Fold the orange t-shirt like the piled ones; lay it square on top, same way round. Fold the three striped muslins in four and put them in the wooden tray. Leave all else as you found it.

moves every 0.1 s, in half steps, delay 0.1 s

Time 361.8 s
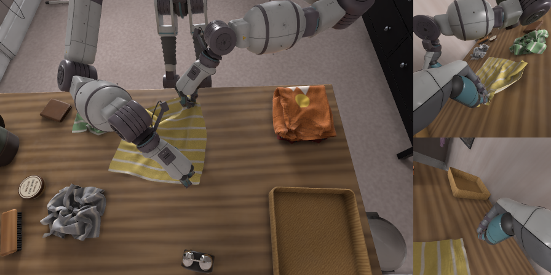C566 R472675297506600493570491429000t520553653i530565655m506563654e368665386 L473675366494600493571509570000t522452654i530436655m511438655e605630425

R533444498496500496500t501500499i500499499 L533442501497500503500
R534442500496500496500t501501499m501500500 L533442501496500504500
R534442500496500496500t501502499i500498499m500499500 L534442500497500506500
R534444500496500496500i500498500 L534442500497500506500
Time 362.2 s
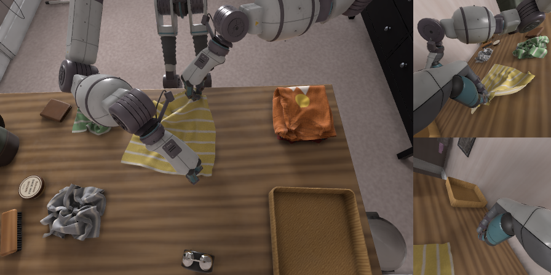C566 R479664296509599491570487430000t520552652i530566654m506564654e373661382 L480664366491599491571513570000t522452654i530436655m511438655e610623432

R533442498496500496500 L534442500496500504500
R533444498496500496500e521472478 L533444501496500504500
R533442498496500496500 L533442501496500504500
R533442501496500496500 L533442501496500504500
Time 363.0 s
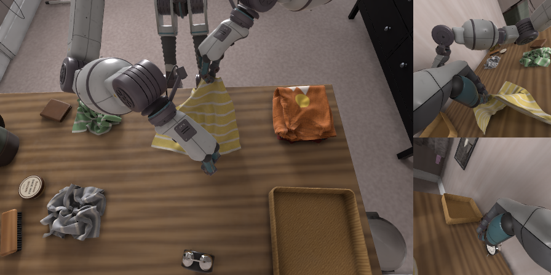C566 R492640296515598485569479431000t520551652i531565655m506563654e383651375 L493640366486598485570521568000t522452654i530436655m511438655e619609447

R528440500497500497500 L528440500499500504500
R530440501496500496500 L528442500496500504500
R527444501 L527444501
R523452500497500497500 L525450500497500503500
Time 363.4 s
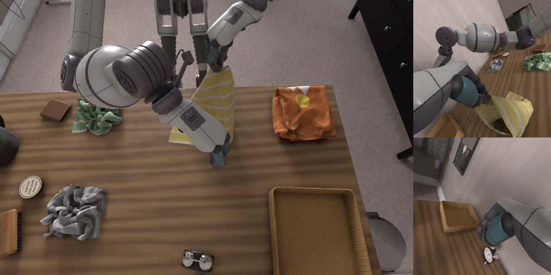C566 R498628296517597483569476431000t520551652i531565655m506563654e388645371 L498628366483597483570524568000t522452654i530436655m511438655e621604454

R518460501497500497500 L520460500
R511472500 L514474500
R506484500 L507486498
hold
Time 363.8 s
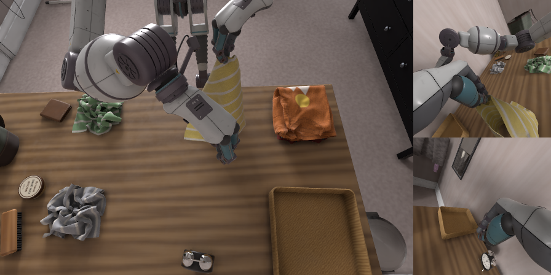C566 R501620296518597482568474431000t520551652i531565655m506563654e392640369 L502620366482597482569525567000t522452654i530436655m511438655e621602457

L499498499499498501500
L500500500
hold
hold
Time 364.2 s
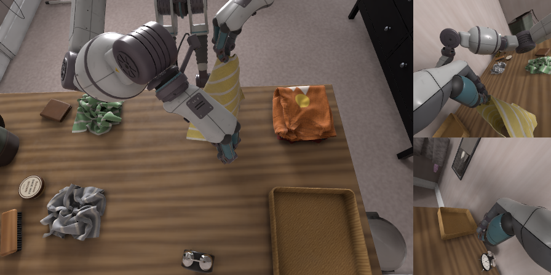C566 R502619296518597482568474431000t520551652i531565655m506563654e392640369 L503619366482597482569526568000t522452654i530436655m511438655e622601458

hold
hold
hold
hold
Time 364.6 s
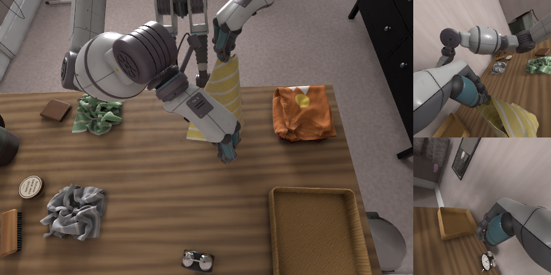C566 R502619296518597482568474432000t520551652i531565655m506563654e392640369 L503619366482597482569526568000t522452654i530436655m511438655e622601458

hold
hold
hold
hold
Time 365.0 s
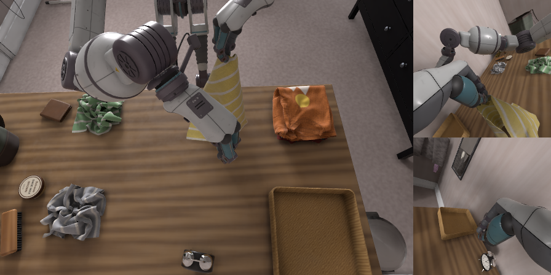C566 R502619296518597482568474432000t520551652i531565655m506563654e392640369 L503619366482597482569526568000t522452654i530436655m511438655e622601458

hold
hold
hold
hold
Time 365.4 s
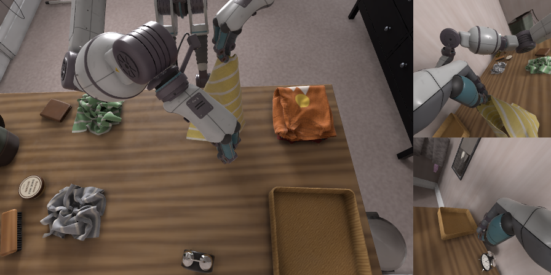C566 R502619296518597482568474432000t520551652i531565655m506563654e392640369 L503619366482597482569526568000t522452654i530436655m511438655e622601458

hold
Rt501503500
hold
hold
hold
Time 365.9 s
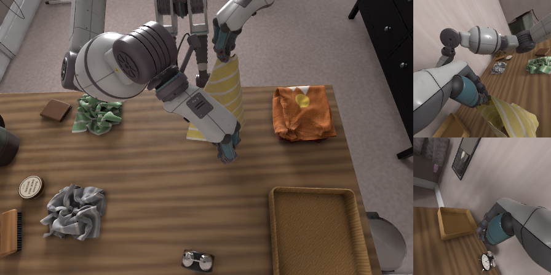C566 R502619296518597482568474431000t520552653i531565655m506563654e392640369 L503619366482597482569526568000t522452654i530436655m511438655e622601458

Rt501502499
hold
hold
hold
hold
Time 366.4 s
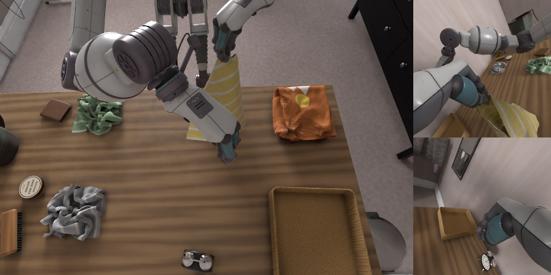C566 R502619296518597482568474432000t520552652i531565655m506563654e392640369 L503619366482597482569526568000t522452654i530436655m511438655e622601458

hold
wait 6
R497506497t501500500i500500499m500502501 L497506500
R494512494501498501500t501489501i500510501m500511501 L493512499501500499500
R489522492503496503500t501476501i501521501m500521501 L489522497
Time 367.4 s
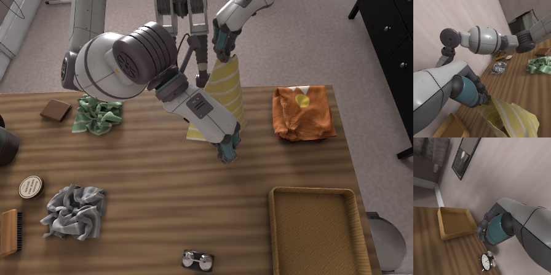C566 R502620296518597482568474432000t520551653i531566655m506565654e392640369 L503620366482597482569526568000t522452654i530436655m511438655e622602458

R483526489504496504500t500474500i499521500m500524500 L484528496503502497500
R480532486503496506500i499518499 L482534496503500497500
R480532486503494506500i499509499m500509499 L480536497504500496500
R479534488504492504500 L480536497
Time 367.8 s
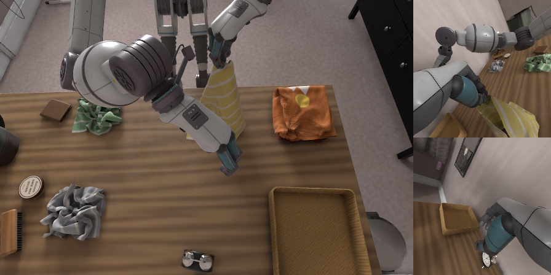C566 R499624294516597484570477433042t521526653i530588655m506589655e391641370 L500625365483597483569524568000t522452654i530436655m511438655e621604454

R477534486504494504500t501500500m500502500 L479536496503500497500e493510473
R480534486504494504500 L479538496503500497500
R480534486503494506500 L477538495503500497500
R480536486504494507500 L476536496503500497500
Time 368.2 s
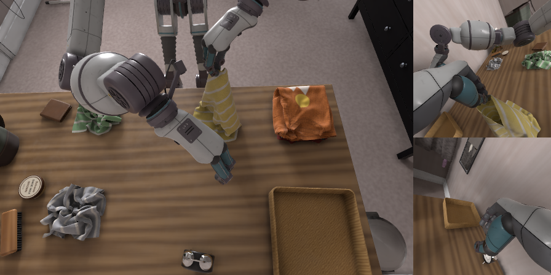C566 R494632291513598488575482436048t521524653i530592654m506592654e388642370 L496633364486598486570520569000t522452654i530436655m511438656e619606449

R480536486504494507500 L476536496503500497500
R479536485504494504500 L476536496503500497500
R477536486504494504500 L474536495503500497500
R477534486504494504500 L473532493503500497500
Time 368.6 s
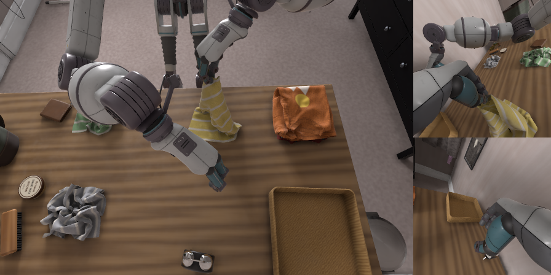C566 R490638289510599491578486439048t521524653i530592654m506592654e387643371 L491640364487598488570518569000t522452654i530436655m511438656e617610442

R479534488504492507500 L472532495
R480536486504492507500 L473534496503500497500
R480534486503494506500 L474534495
R480534486504494504500 L473532493501500496500
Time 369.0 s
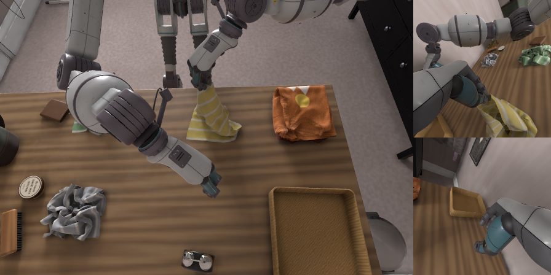C566 R485646286506600494581492443048t521524653i530592654m506592654e385644371 L485647363489599490571515569000t522452654i530436655m511438656e614615435

R479536488504494504500 L473532493e485516469
R480534486504494504500e493496499 L472534495503500497500
R480534486503494506500 L474534495
R480530486503494506500 L476530496501500499500
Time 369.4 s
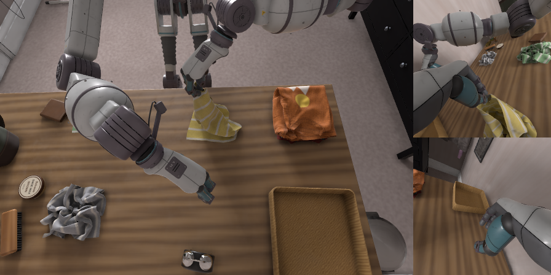C566 R481654283503600498584496446048t521524653i530592654m506592654e384645372 L480654362491599492571512570000t522452654i530436655m511438656e610618429

R481530488504494504500 L479528496501500499500
R486524492503496503500 L483522497
R490516493503498503500 L487516499501500499500
R494508497 L493508499
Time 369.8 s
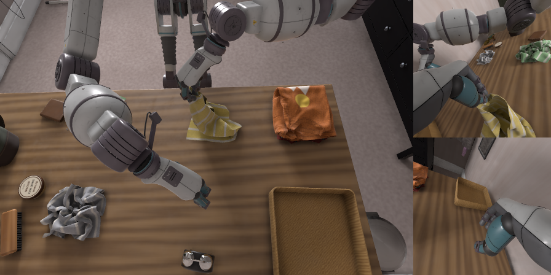C566 R478659281501600500586499449048t521524653i530592654m506592654e384644372 L476659361492599493571511570000t522452654i530436655m511438656e607622424

hold
hold
hold
hold
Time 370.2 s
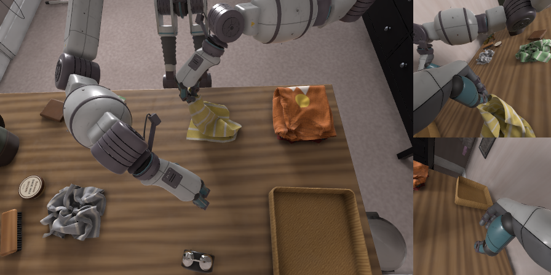C566 R477659281500600500586500449048t521524653i530592654m506592654e384644371 L475660361492599493571511570000t522452654i530436655m511438656e606623423

hold
hold
hold
R489502506
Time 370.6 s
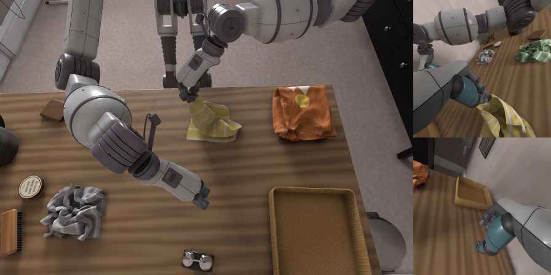C566 R477659281500600500586500449048t521524653i530592654m506592654e384644371 L475660361492599493571511570000t522452654i530436655m511438656e606623423

R473502513t500504500i500498500m500499500
R455502520t500501500i500499500
R444500526t500503500i500498500
R431502531t500499500i500500501
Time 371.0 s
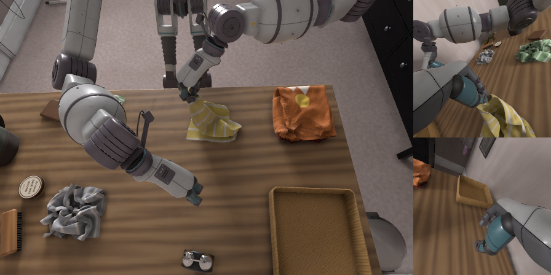C566 R471660284500600500586500449045t521526653i530591654m506592654e380646373 L475660361492599493571511570000t522452654i530436655m511438656e606623423

R424504535i500501500
R423504536i500501500
R421506538
R421504535
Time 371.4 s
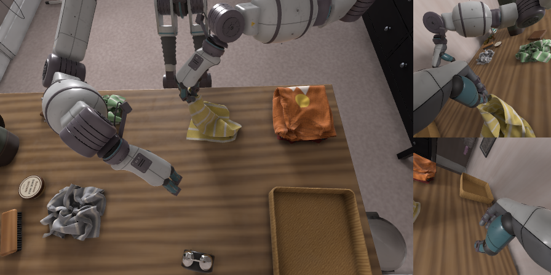C566 R457660291500600500586500449046t521525653i530592655m506592654e366651378 L475660361492599493571511570000t522452654i530436655m511438656e606623423

R421504535501498501500
R421502535i500499500 L500500497501504499500
R421504538 L501500496501508499500
R426506542e428508542 L503500491500512497500
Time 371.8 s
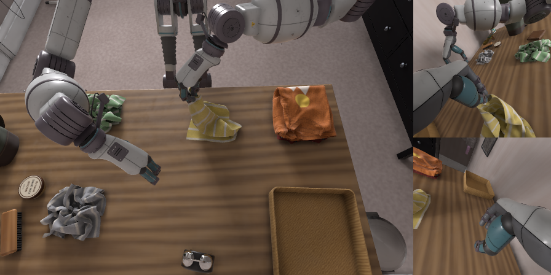C566 R441661298500600499586500450046t521525653i530591655m506591654e353654385 L475660360492599493572510568000t522452654i530436655m511438656e606623423

R430506549 L503500489500514497500
R439506557 L503500486501516499500
R447510566500502500500 L503502483501518499500
R460512573 L504502482501520499500
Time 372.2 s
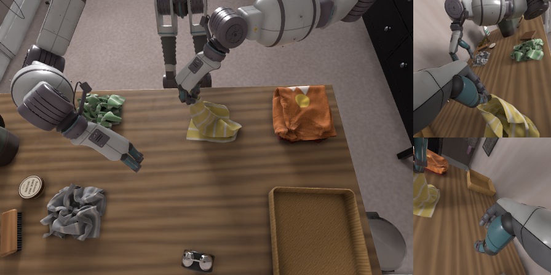C566 R429662307500600499586500449046t521525653i530591655m506591654e339657395 L476660359493600494578509562000t522452654i530436655m511438656e606623422

R470512580503502500500 L504502484501520499500
R483512584503502500500 L504500484501520499500
R491512584503504500500 L503500483501520499500
R497514583 L503500483501520499500
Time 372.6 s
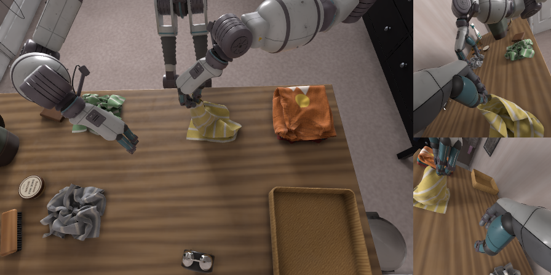C566 R422665324500600499585499448046t521525653i530591655m506591654e328660406 L477660355494600496587508549000t522452654i530437655m511437656e605622421

R497514583501504501500 L503500483501518499500e491494486
R497514586 L504502484501518499500e491494486
R497512586501502499500 L503500483501520499500e488498483
R497514586501502499500 L505504483501520499500e488502483
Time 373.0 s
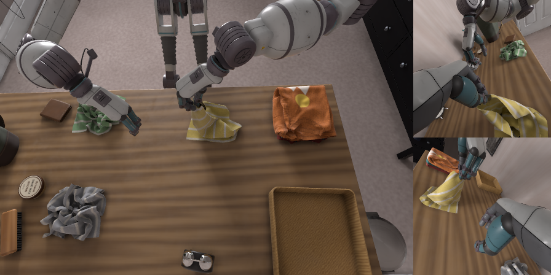C566 R421667339499600499584500446046t521525653i530591655m506591654e321662416 L477660352494600497592507539000t522452654i530437655m511437656e603622418

R498512585501504499500 L504502482500520497500
R501514585 L505504480501520496500
R504514585503504500500 L505502477501520496500
R513518582 L507504473501520496500
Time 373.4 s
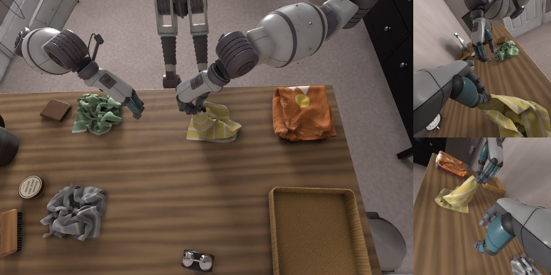C566 R421670358500600499583499444046t521525653i530591655m506591654e314664427 L478661348496600499597504524000t521452654i530437655m511437656e601622414

R525520577501504501500 L508506472501520496500
R542522569500504500500 L509506470501520496500
R555522561500506500500 L508506472500520497500
R564524549501506499500 L508506472500518497500
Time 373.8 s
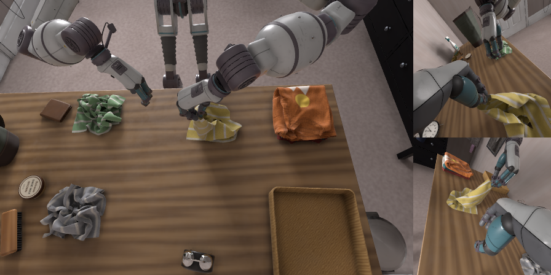C566 R427674373500600499581500441046t521525653i530591655m506591654e312667433 L480662342498600500599502510000t521452654i530437655m511437656e597623410

R571524539501506499500 L507506476500516497500
R577524530500506500500 L507504482501512496500
R580524527500506500500 L505502486500508497500
R581524526500506500500
